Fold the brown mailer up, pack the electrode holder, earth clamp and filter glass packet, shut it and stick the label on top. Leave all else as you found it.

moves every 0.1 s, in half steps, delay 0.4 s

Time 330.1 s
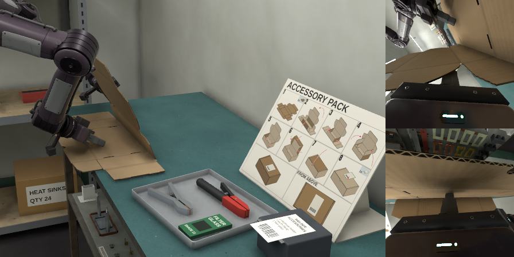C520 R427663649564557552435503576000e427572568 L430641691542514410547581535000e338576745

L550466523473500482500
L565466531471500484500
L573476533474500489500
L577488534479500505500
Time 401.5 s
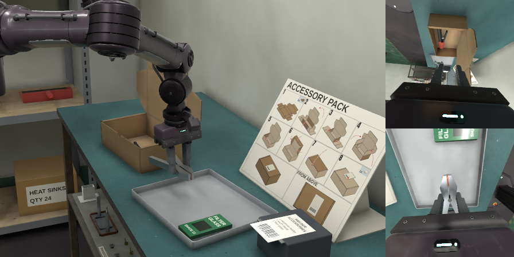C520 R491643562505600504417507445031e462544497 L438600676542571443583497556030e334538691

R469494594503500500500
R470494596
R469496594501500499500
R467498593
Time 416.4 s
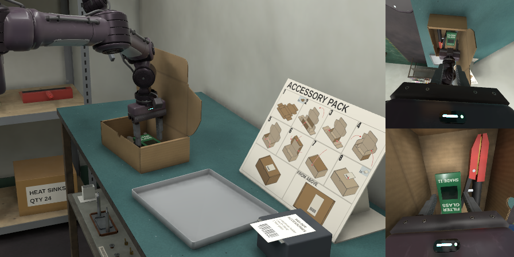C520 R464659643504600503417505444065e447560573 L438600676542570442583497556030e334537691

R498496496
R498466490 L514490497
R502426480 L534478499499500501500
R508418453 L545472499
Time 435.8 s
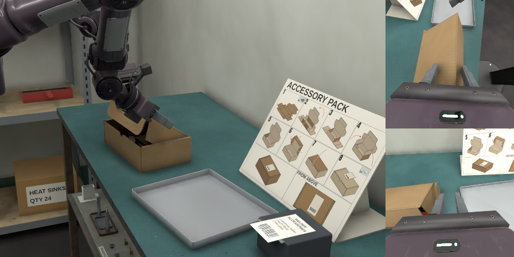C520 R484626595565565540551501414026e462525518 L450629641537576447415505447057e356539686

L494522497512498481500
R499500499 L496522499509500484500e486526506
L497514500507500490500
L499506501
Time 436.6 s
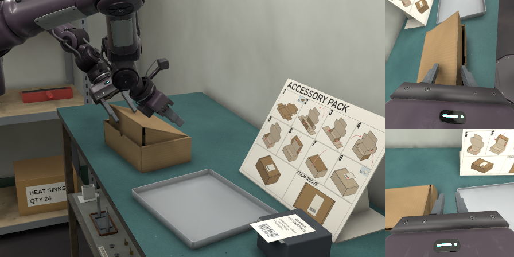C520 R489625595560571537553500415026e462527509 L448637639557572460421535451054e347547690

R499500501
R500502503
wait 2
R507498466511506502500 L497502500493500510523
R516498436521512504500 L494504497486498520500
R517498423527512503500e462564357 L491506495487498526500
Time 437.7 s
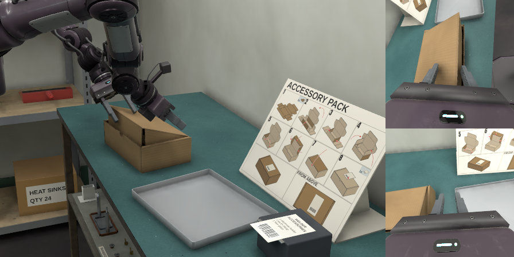C520 R491625588561568540549508413026e459530498 L447638639552573456419527449058e349547690

R524498404535518503500e386554420 L489522498495500511500
R527498399535518503500e402520446 L491524497497500506500
R525500397535518503500e425496465 L493526499
R525500400535518503500e446480476 L494528500
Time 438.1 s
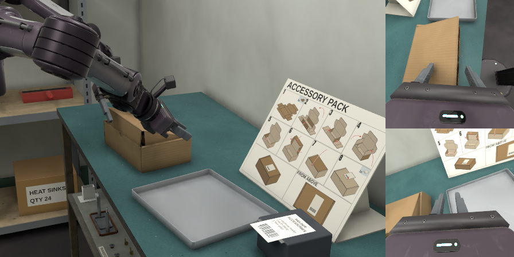C520 R495625571564560548538529412026e441550467 L446638638538576448416506447078e353546688

R525508400535518503500e473472488 L496524502
R527512402534518505500e496470496
R525514403534518505500e510476501 L497486503501500501460
R525518403533518503500 L500452508503500503460
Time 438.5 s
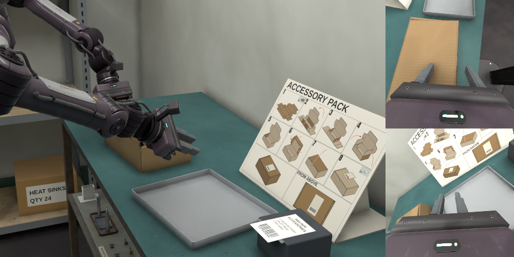C520 R501625549570548553525553419026e418557453 L445643637535577446415501447078e356548688

R524518402533518503500e537486513 L514430526506500505460e496478499
R522516400533516503500e556486520 L526436552513500510500e519454488
R523520403531516505500e557502524 L535448571519500512460e547440473
R525520403530518503500e559518528 L542450578522500512460e553446467
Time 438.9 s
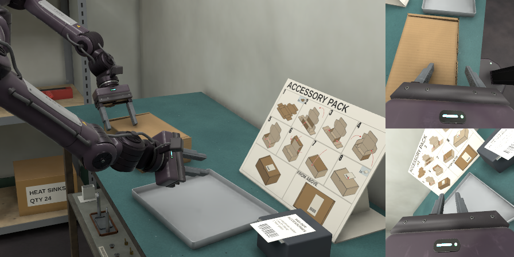C520 R507628526576536555513574434026e413550451 L444644637534577446415500447077e356549687

R528524409533520503500e569536538 L532462560517500511464
R533530418538522503500e574560547 L512480528
R541540451543522504500e564582555
R547556494545522504500e547604558
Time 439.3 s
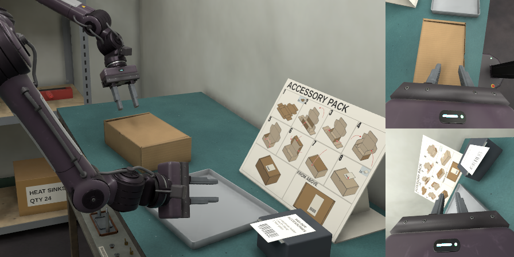C520 R512632504581525552503588453026e422549455 L450631648529584454415500447036e360539685

R534556510537520505500e525592546
R514528508517512502500e508546521
hold
hold
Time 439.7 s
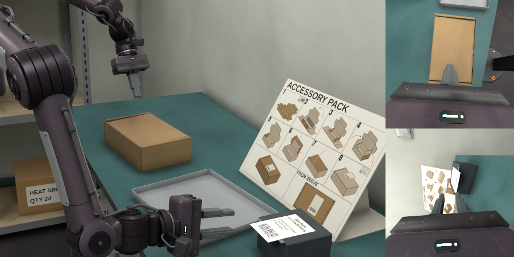C520 R521639487588514546495598479026e437560464 L455626655525588460415500447000e365534682

hold
hold
hold
L497502503
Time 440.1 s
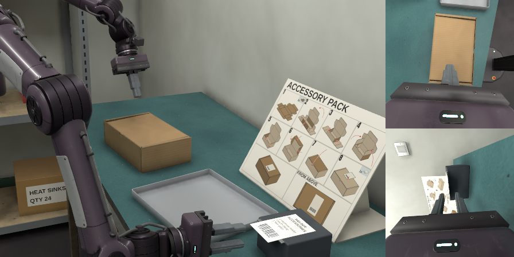C520 R525647488591509540492600497026e440572470 L455626656525588460415500447000e364534682

R497496503
hold
hold
hold
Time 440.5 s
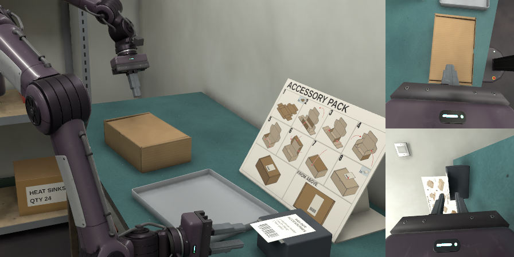C520 R525647488591509539492600497026e440572470 L455626656525588460415500447000e365534682

R524498509
R549498518
R550498523
R540498519
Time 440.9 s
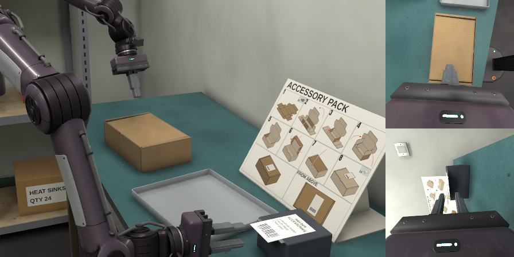C520 R525647488591509539492600496026e440571469 L455626656525588460415500447000e364534682

R520496511
R503496503
hold
R497496500500500500474
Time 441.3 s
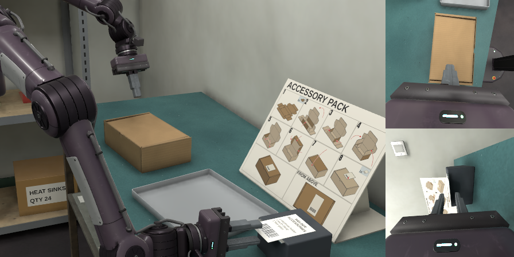C520 R535647492591509540492600496026e442574472 L455626656525588460415500447000e365534682

hold
hold
hold
hold
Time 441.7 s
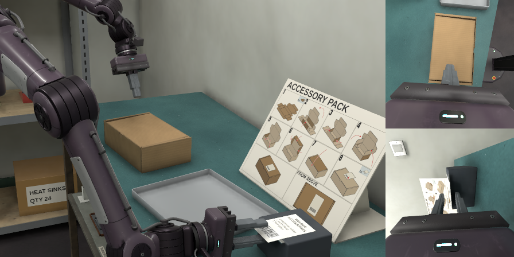C520 R537647493591509539492600496026e442574473 L454626656525588460415500447000e364534682

hold
hold
hold
hold
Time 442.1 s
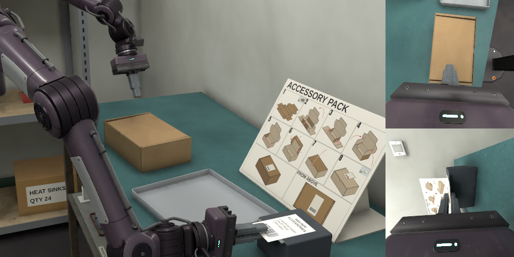C520 R537647493591509539492600497000e442574473 L455626656525588460415500447000e364534682

hold
R494500500
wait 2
R487490496 L522498491
R479480494 L549498480
R470468488 L557498474
R473460488 L559498476
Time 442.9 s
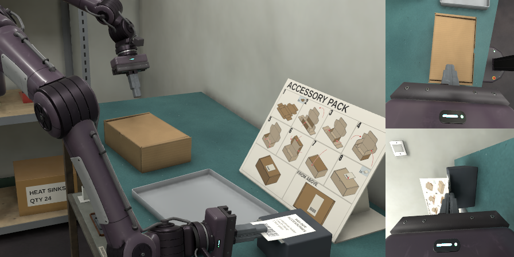C520 R537647493591509540492600497000e442574473 L455626656525588460415500447000e364534682

R471456490 L557500477
R470458497 L552500480
R460470534 L531498488
R450484574500498500500
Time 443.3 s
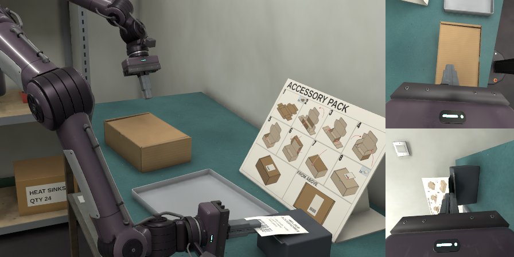C520 R533642491592509539492600496000e441569469 L466626651525588460415500447000e373536677

R445488591499496501500
R443490589
R443490589500496500500
R445492588499496501500
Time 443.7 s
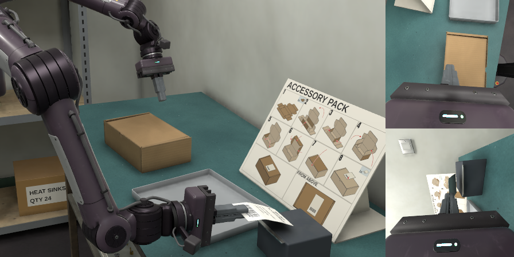C520 R525636495591509539491600497000e437560464 L475626647525588460415500447000e382538669

R446492589499496501500
R445490591499496501500
R443490589499496501500
R443490589e523524522
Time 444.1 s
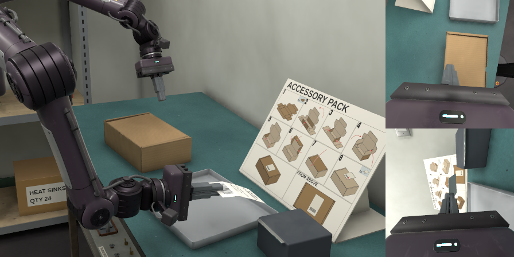C520 R513634516590511541490599495000e436558463 L475626648525588460415500447000e382538669

R445490591500496503500
R448490591
R445492588499496501500
R443490589e514558535
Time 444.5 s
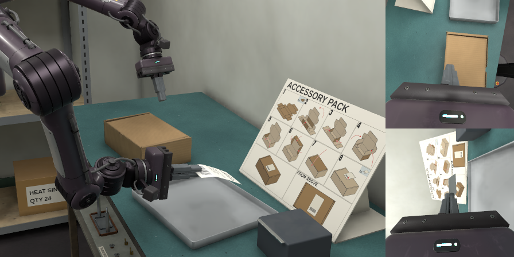C520 R502632536589513543489599494000e437561464 L475626648525588460415500447000e382538669

R443490589500498500500e502572535
R443492589499496501500e494574536
R443490589499496501500e486578539
R443490589e473590543
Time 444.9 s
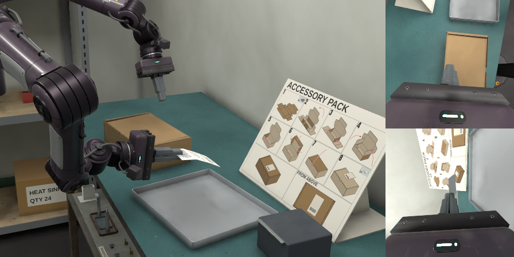C520 R492630554588515545487599493000e443569471 L475626648525588460415500447000e382538669

R446494589500498503500e463592548
R449498592500496503500e453590552
R453502593499496501500e441588560
R455506595e430584566
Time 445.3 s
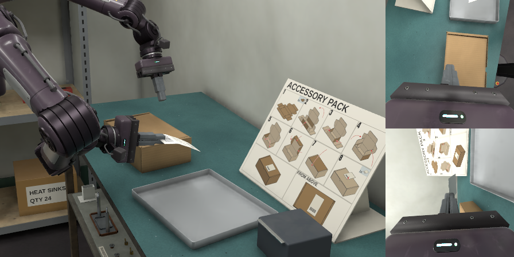C520 R478628576587516547486599492000e442586479 L475626648525588460415500447000e382538669

R458510595500496500500e423574570
R458512595499496501500e419564572
R458512595499496501500e427550580
R459512596499496501500
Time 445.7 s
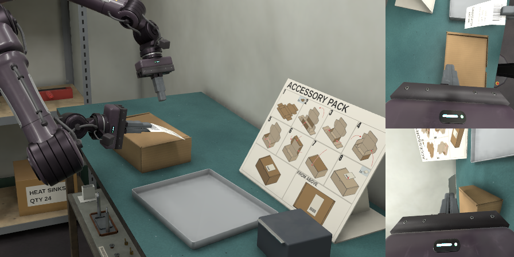C520 R468629597585518549484598491000e431607491 L475626648525588460415500447000e382538669

R459512596500496503500
R463510589500496503500
R476504552
R491498516
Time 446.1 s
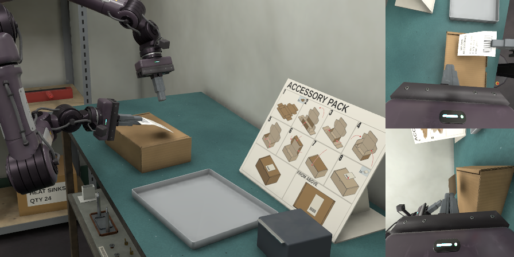C520 R460632619584520550484598489000e413621508 L475626648525588460415500447000e382538669

hold
hold
hold
hold
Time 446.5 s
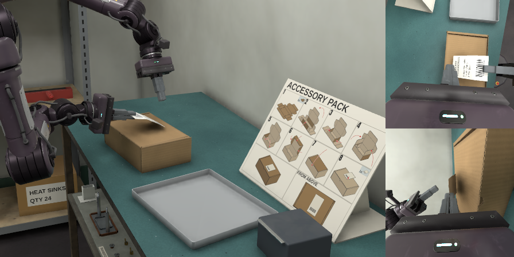C520 R454634634583521552483598489000e407624525 L475627648525588460415500447000e382538669

R500500497
R501500496 L498498496
hold
hold
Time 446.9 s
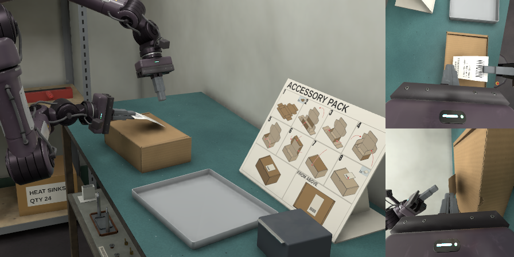C520 R454634634583521552482598489000e407624525 L475626648525588460415500447000e382538669

hold
hold
R500524497 L487522493
R500550497 L478546485
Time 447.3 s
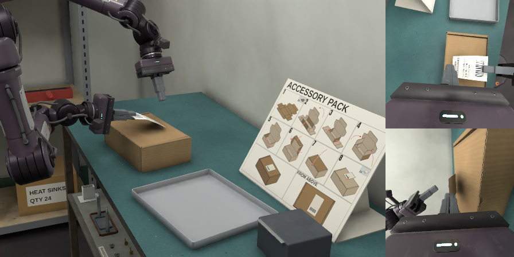C520 R454634634583521552482598489000e407624525 L475626648525588460415500447000e382538669

R497548497 L477556484
R497532497 L478552485
R497516497 L484550491
R499504499 L493544496
L499536499
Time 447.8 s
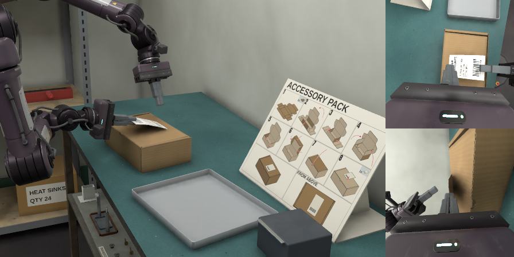C520 R454639634583521552482598489000e407624524 L472632646525588460415500447000e382540670

R499498499500500500512 L500524497
L499512499
L499512499
hold
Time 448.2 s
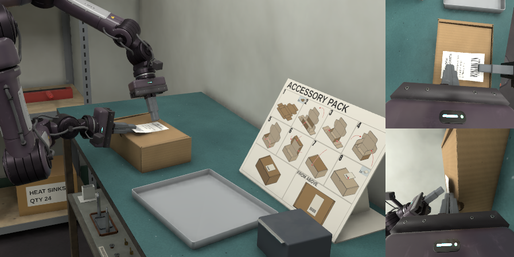C520 R454644633583521552482598489000e406624524 L470643645525588460415500447000e382546671

hold
hold
R493506496
R471504481
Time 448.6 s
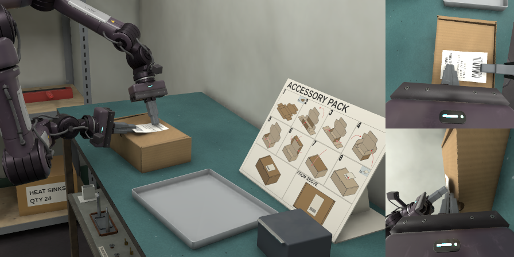C520 R454644633583521552483598489000e406624524 L470645645526588460415500447000e382548671

R454498462 L496508496
R471484440e483502445 L477498484
R508466428e501494429 L458488472
R533454424 L461498471
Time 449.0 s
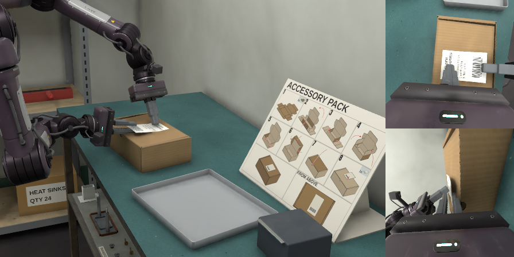C520 R454643634583520552483598490011e406624524 L470645645525588460415500447000e382548671

R544452426500500500518 L474514481
R559464432 L486516489
R569476436 L488510492
R575480438 L471498481
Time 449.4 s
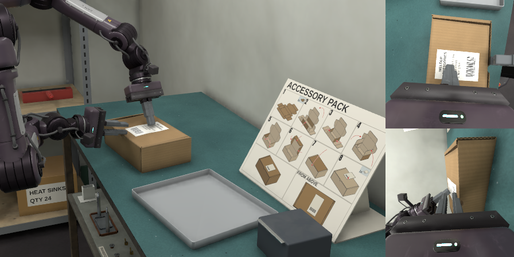C520 R450640622583521552482598489012e403624513 L465644642525588460415500447000e379546674

R575482441 L452490469
R573482443 L458498472
R572482441e551438443 L471514484
R575484441 L486516492
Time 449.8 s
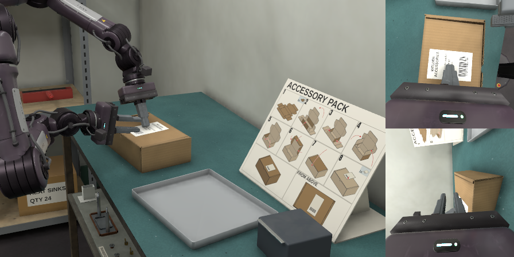C520 R460632609583521552482598488019e412618497 L462645640527588461416502446000e377546676

R572486447
R544492468
hold
hold
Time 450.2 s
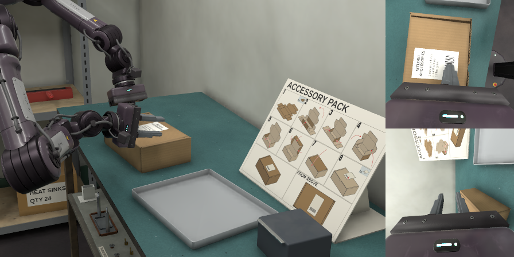C520 R479628594583521552482598489030e423606482 L454645635526588460415501447000e372545679

hold
hold
hold
hold
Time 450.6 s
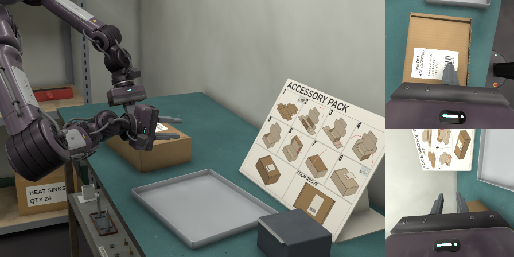C520 R490626586583521552482598489030e428596475 L454646635526588461416501446000e372545679

hold
L492478500500500503540
L487446507500500503540
R496498502 L483436536500500500540
L468454563500500500540
L460466578500502500540
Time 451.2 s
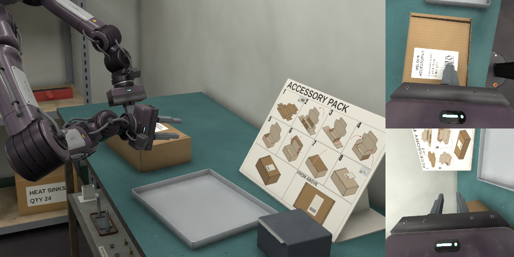C520 R489626586583521552482598489030e428597476 L454646635526588460416501446000e372545679

L460470583500502500540
L461472582500500500528
L460474580e455496516
L460472580
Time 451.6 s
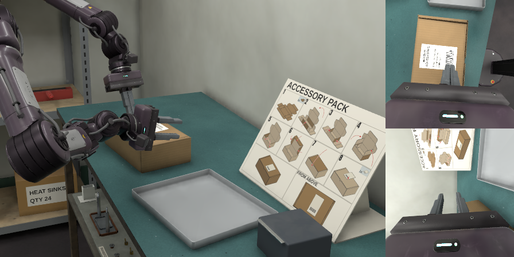C520 R490626586583521552482598489030e428597476 L450635642525588461416500446007e365539683

L460472580e462500511
L460472580e466504510
L463476575499500501500
R499498499 L477484545
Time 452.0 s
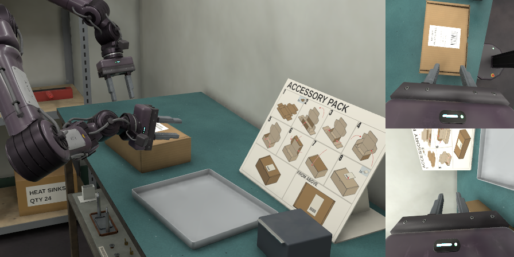C520 R489626587583521552482598489030e428597476 L442629661525588461415500447050e353536687

L493494513
L499500499
hold
hold
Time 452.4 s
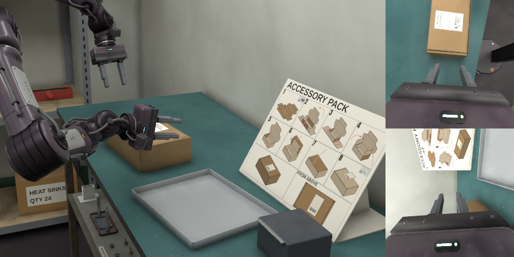C520 R489626587583521552482598489030e428597476 L434623679525588460415500447050e344535689

hold
hold
hold
hold
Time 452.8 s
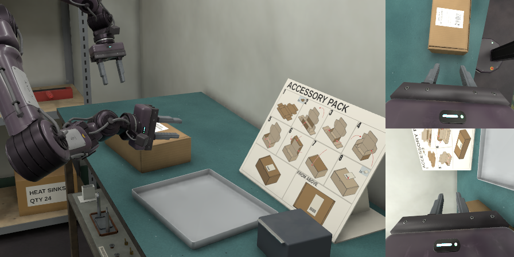C520 R489626587583521552482598489030e428597476 L433622681525588460415500447050e344535689

hold
hold
hold
hold
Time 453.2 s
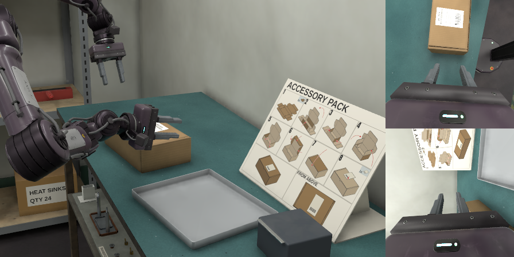C520 R489626587583521552482598489030e428597476 L433622681525588460415500447050e344535689

hold
hold
hold
